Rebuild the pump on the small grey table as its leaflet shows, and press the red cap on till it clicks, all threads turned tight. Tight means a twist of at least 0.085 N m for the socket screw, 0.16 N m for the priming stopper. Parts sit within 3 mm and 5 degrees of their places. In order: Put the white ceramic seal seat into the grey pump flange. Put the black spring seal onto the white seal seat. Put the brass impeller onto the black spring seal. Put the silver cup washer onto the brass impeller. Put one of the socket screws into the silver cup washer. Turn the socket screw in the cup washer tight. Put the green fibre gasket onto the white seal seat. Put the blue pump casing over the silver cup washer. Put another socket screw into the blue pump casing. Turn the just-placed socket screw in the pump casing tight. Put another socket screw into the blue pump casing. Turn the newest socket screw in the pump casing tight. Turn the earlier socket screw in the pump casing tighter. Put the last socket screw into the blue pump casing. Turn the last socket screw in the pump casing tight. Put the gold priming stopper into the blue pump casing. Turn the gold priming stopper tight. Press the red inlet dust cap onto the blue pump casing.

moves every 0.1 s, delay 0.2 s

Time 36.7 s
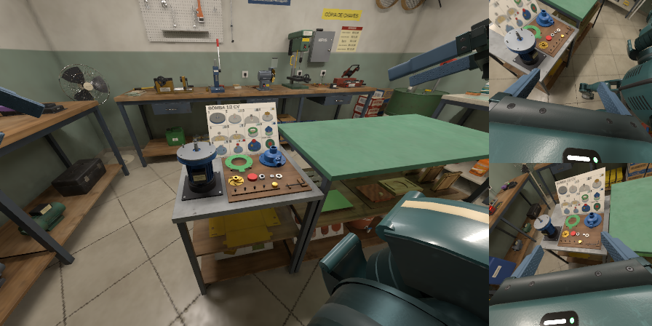C533 R575508338447550568583515554110e621548271 L432517297564565541552502415110e378535226 E466533

hold
B500499499
B501496498
B503492495
B505489492
B506485490
B506481488
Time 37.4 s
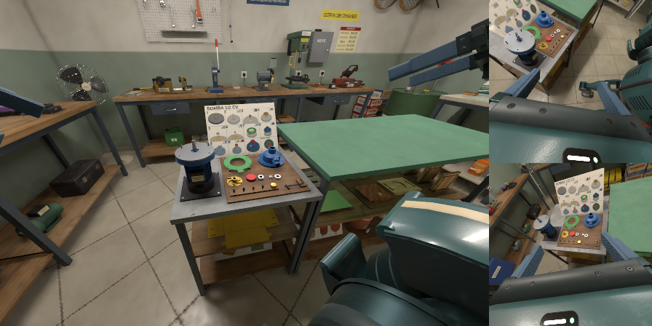C533 R575508338447550568583515554110e622548271 L432517297564565541552502415110e378535227 E466533

B507478486
B509475484
B510473482
B511470480
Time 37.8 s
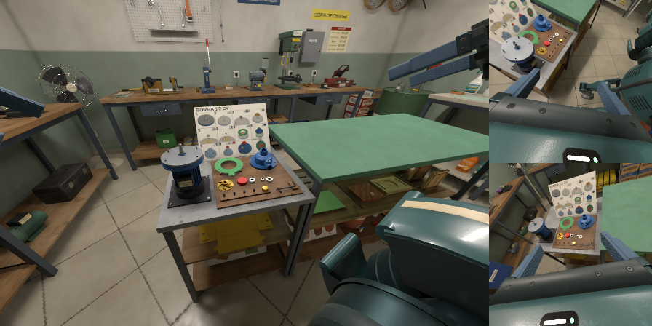C533 R575508338447550568583515554110e621548271 L432517297564565541552502415110e378535226 E466533

B511467478
B512466478
B512465477
B513463476
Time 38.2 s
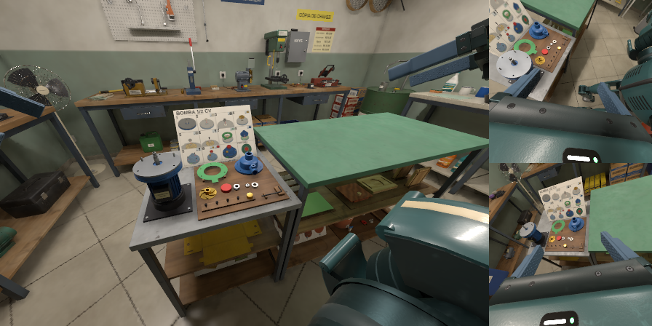C533 R575508338447550568583515554110e623548272 L432517297564565541552502415110e379535228 E466533

B513462475
B513461474
B513462475
B513463476
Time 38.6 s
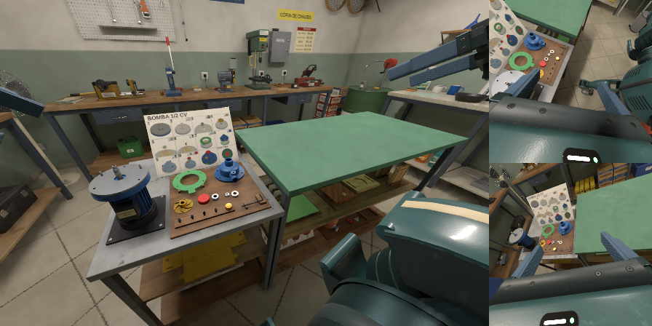C533 R575508338447550568583515554110e623548271 L432517297564565541552502415110e379535229 E466533

B513463476
B512464476
B512465477
B511467478
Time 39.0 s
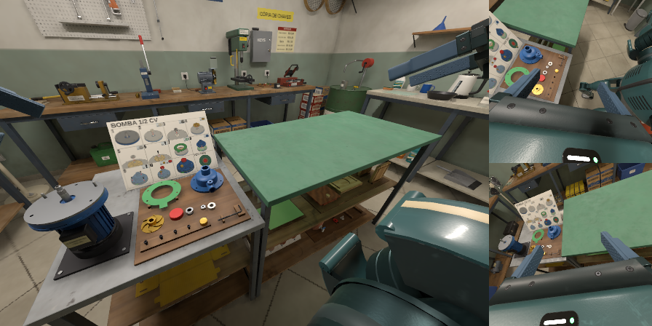C533 R575508338447550568583515554110e623548272 L432517297564565541552502415110e379535229 E466533

B510470480
B510472482
B509475484
B508478485
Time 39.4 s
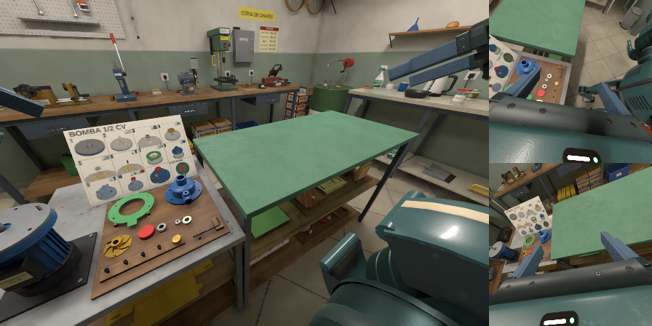C533 R575508338447550568583515554110e622548271 L432517297564565540552502415110e378535228 E466533

B507481487
B506484490
B504488492
B503492494
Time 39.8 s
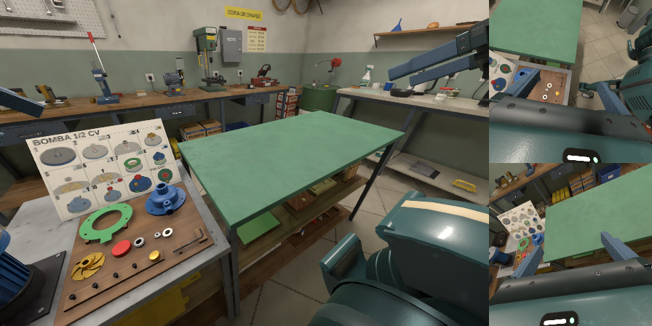C533 R575508338447550568583515554110e622548271 L432517297564565541552502415110e378535227 E466533

B502496497
hold
hold
hold
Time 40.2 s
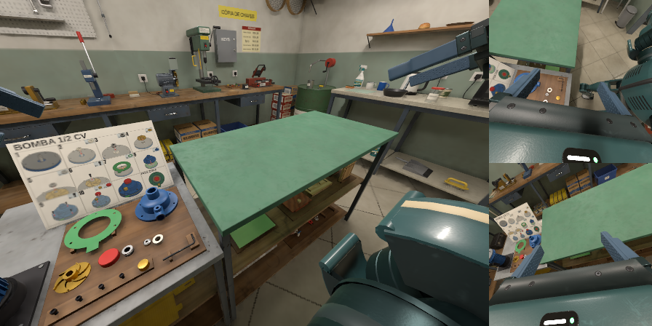C533 R575508338447550568583515554110e621548271 L432517297564565540552502415110e378535226 E466533

hold
hold
R500498500 L500498500
R500493500e500493500 L500493500e500493500
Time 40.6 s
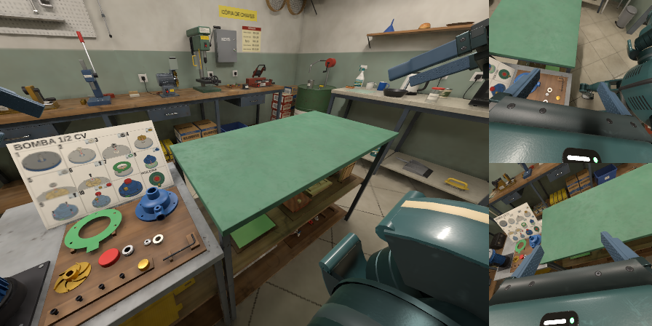C533 R575508338447550568583515554110e621548271 L432517297564565541552502415110e378535226 E466533

R500489500e500488499 L500488500e500488500
R500489500e500489499 L500489500e500488500
L500495500
R500499500
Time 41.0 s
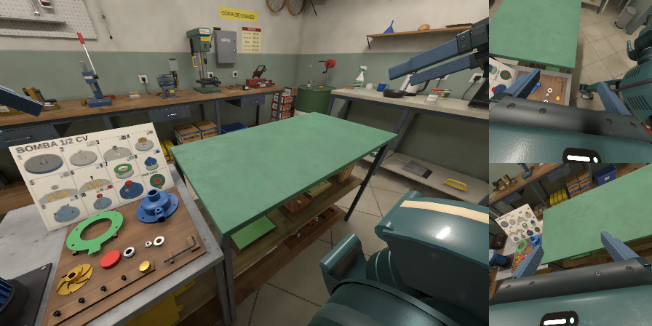C533 R575508338447550568583515554110e621548271 L432517298564565541552502415110e378535226 E466533

hold
hold
hold
E508501
E529505
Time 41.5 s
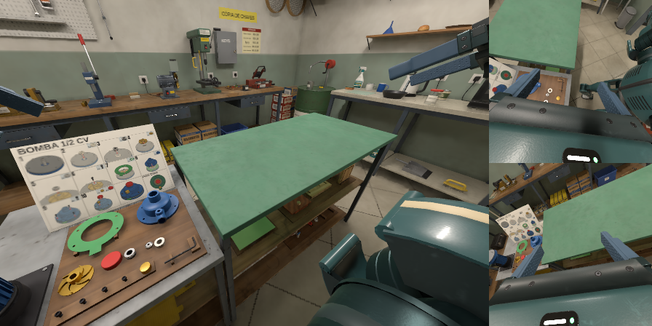C533 R575507338447550568583515554110e621548271 L432516297564565541552502415110e378534226 E466533

E561511
E594517
E620521
E633523
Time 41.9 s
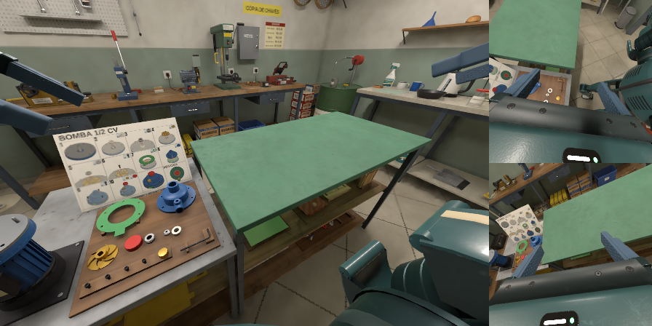C535 R597507320463550578593515535110e628547245 L449516311571565526533502405110e380534252 E478535

E631523
E615520
E586515
E551509
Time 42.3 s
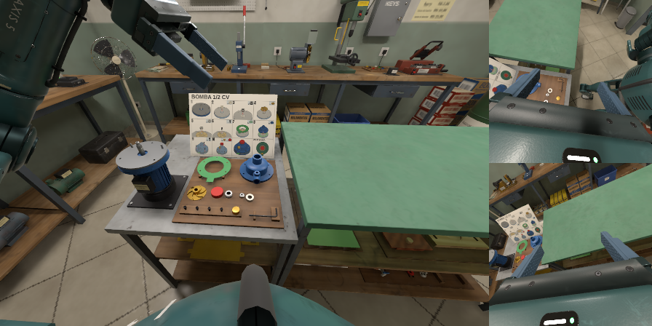C540 R632504255510550586597515480110e618544175 L501513326574565484477502403110e413531313 E510541

hold
hold
hold
hold
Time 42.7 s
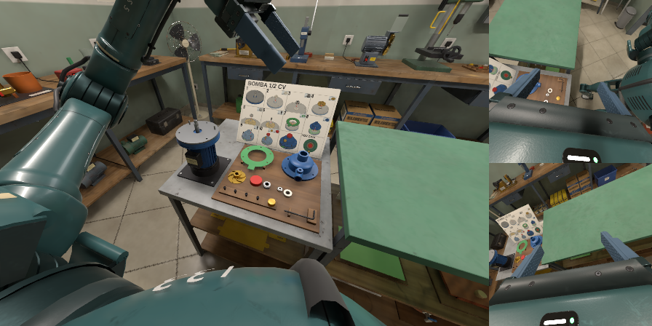C542 R634504231525550583592515464110e607544155 L519513324570565471461502408110e429531327 E520542

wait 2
L500501500
L505508505499497501500
L515525515498492502500
L527548526497487503500e499515501
L533570534498482504500
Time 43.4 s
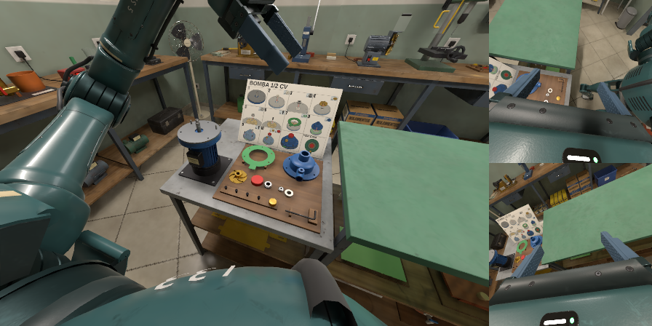C542 R634504231525550583592515463110e607544155 L521515326571565473464501407110e429533327 E520542

L534589535499480505500
L530601529500481504500e500532499
L523606518502484503500e498531497
L515598505503489502500e496530495
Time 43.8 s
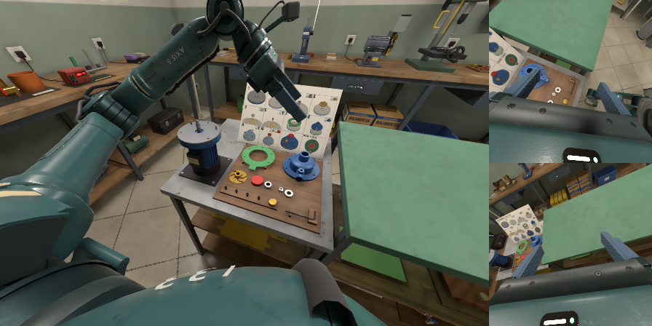C542 R634504231525550583592515463110e607544155 L535549340571569489489496401110e430545327 E520542

L509583495503494501500e498525495
L504562490e497520495
L501539490501499500500e497514496
L500516495e498506498
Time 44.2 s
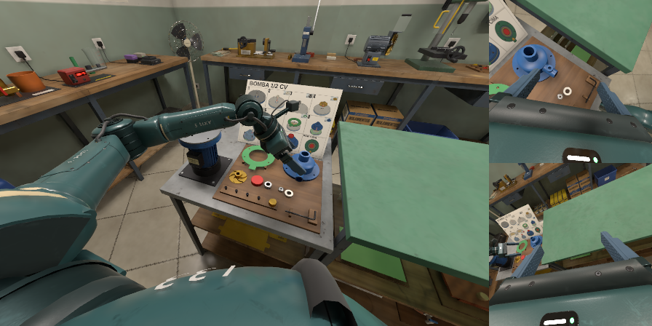C542 R635504231525550583592515463110e606544155 L541589341570572502503499400110e429556325 E520542

hold
hold
hold
L500502500500500500492
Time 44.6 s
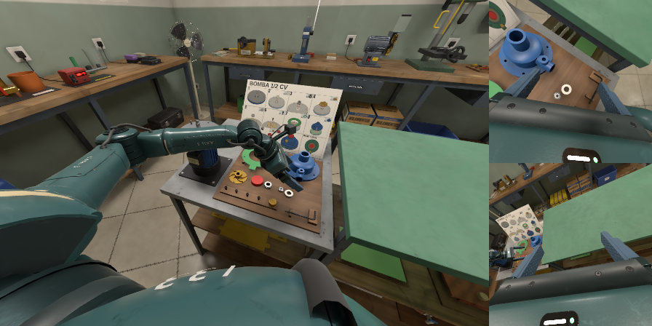C542 R635504231525550583592515463110e606544155 L541595339570571502504500400110e428558325 E520542

L501505499500500500477
L501509499
L501510499500500500476
L501511499
L500512500500500500478
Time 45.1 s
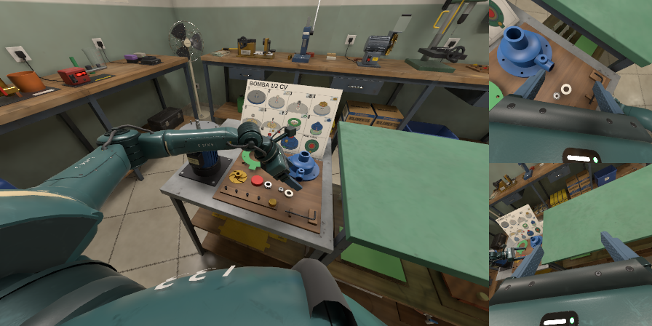C542 R635504231525550583592515463110e606544155 L542598339570571502504500400083e429559325 E520542

L500512500
L501511499500500499479
L501512499
L500515499
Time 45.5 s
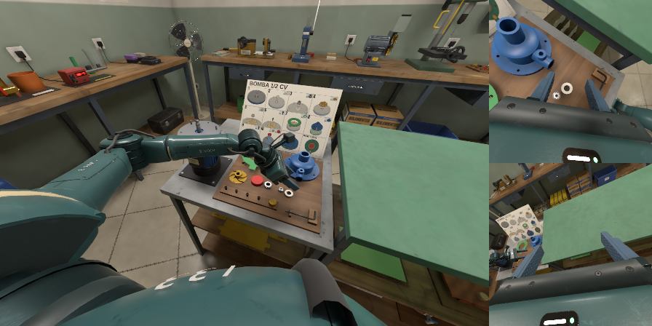C542 R635504231525550583592515463110e606544155 L542603338570571502504500400052e429562324 E520542

L500523500
L500530500
L500526499
L500517500
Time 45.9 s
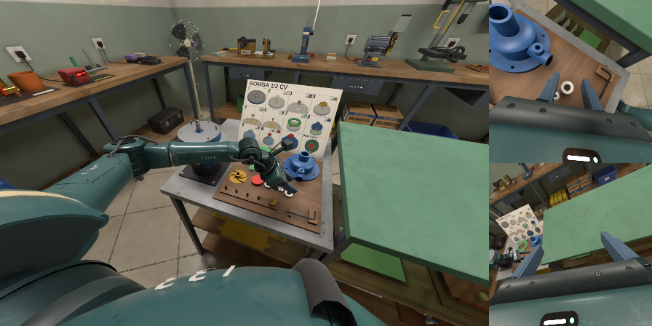C542 R635504231525550583592515463110e606544155 L542612338570571502504500400042e429567322 E520542

L500509500
L500503500500500500460
L500500500500500500460
L500499500500500500461
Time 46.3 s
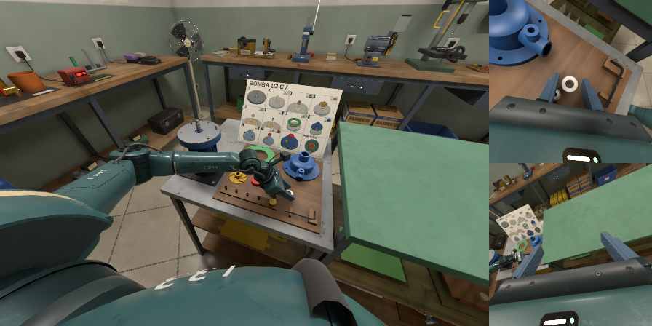C542 R635504231525550583592515463110e606544155 L542619338571571502504500400042e430569322 E520542

hold
hold
hold
L498491501
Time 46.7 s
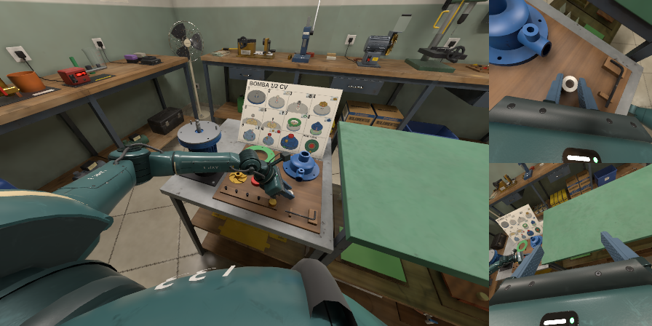C542 R635504231525550583592515463110e606544155 L542618338571571502503500400028e430569322 E520542

L495481503500499500500
L488471506500497500500
L481464509500495500500e480478502
L473459513500493500500
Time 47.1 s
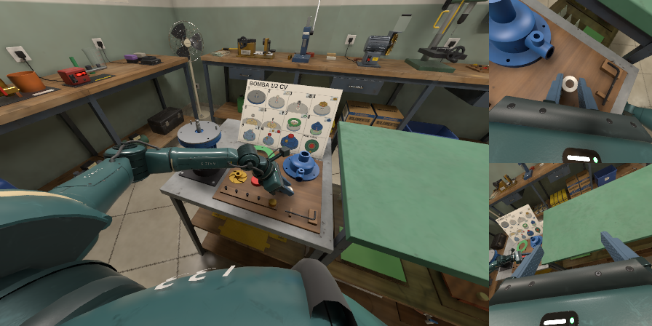C542 R635504231525550583592515463110e606544155 L539611339571571504506500400028e427565322 E520542

L468460515500492500500
L464460518500490500500
L462461519499489500500
L461464519499489500500
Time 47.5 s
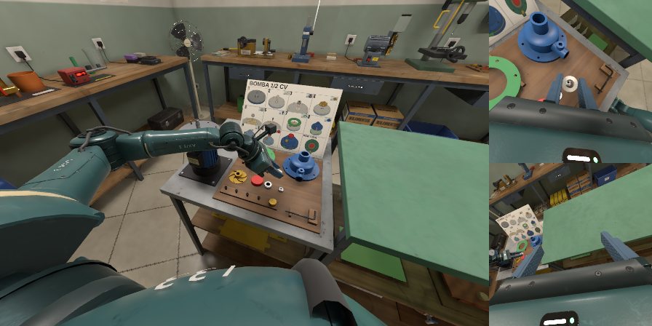C542 R635504231525550583592515463110e607544155 L526593346569571513519500402028e414555320 E520542

L460466520500489500500
L459467521500489500500
L457468521500489500500
L457470520500489500500
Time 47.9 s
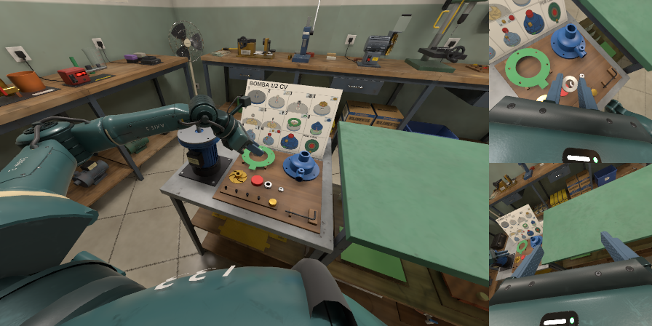C542 R635504231525550583592515463110e607544155 L508577355566571525535500406028e401548314 E520542

L455471521500488500500
L455474522500489500500
L454476523500490500500
L453480523500491500500
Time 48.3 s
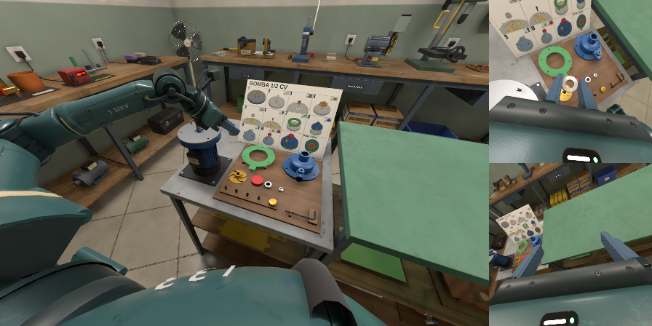C542 R635504231525550583592515463110e607544155 L488565364561571536551500414028e392543306 E520542

L452485522500491500500
L458493519500493500500
L466501516500495501500
L477506511
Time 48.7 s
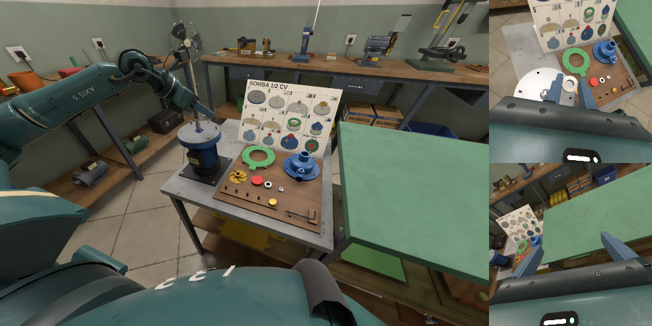C542 R635504231525550583592515463110e607544155 L470558373557571542560499420028e387541300 E520542

L486507506500499500500
L494505503
hold
hold
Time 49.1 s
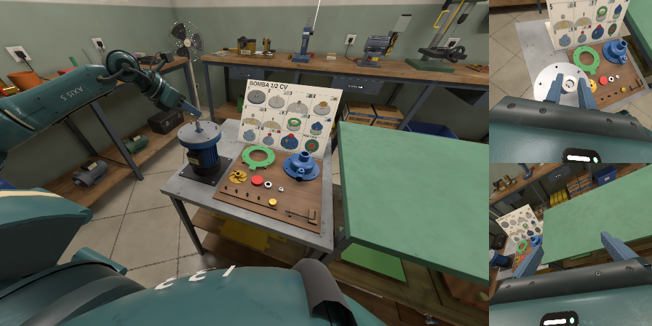C542 R635504231525550583592515463110e607544155 L461560377555571544563500422028e384541296 E520542

hold
L501501500
L501502502
L501504502
L500505501
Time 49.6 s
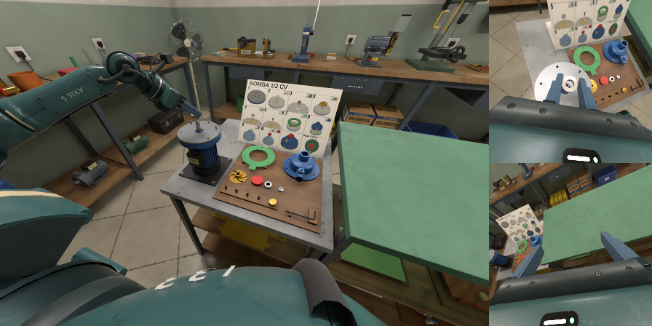C542 R635504231525550583592515463110e607544155 L461561377555571544563500422028e384541296 E520542

L500506500
L499506500
L500505500
L500505500
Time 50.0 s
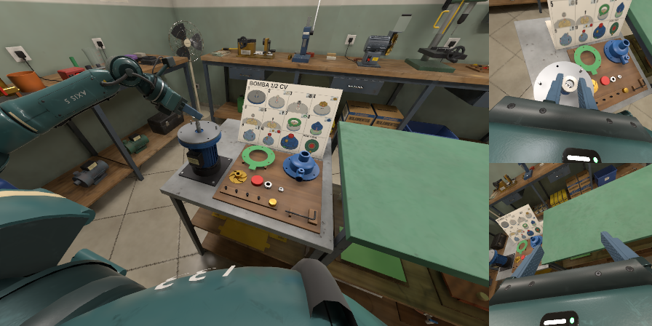C542 R635504231525550583592515463110e607544155 L461564378555571544563500422028e384541296 E520542

L500505500
L500505500
L500505500
L500506500
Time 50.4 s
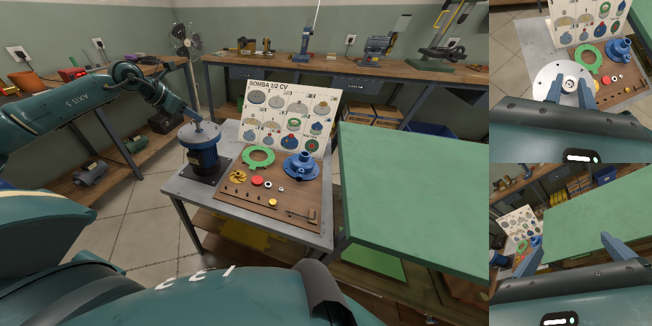C542 R635504231525550583592515463110e607544155 L461565378555571544563500422028e384541296 E520542

L500505500
L500505500
L500506500
L500506500
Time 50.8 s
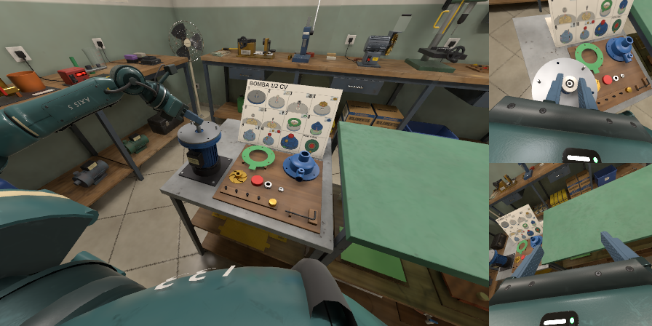C542 R635504231525550583592515463110e607544155 L461568378555571544563500422028e384542296 E520542

L500505500
L500505500
L500505500
L500505500
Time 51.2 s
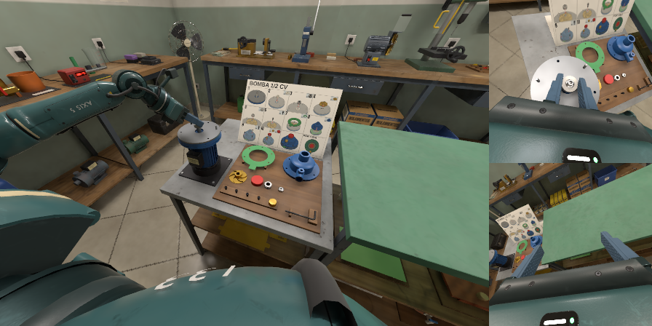C542 R635504231525550583592515463110e607544155 L461571378555571544563500422028e383542295 E520542

L500505500
L500505500
L500505500
L500505500
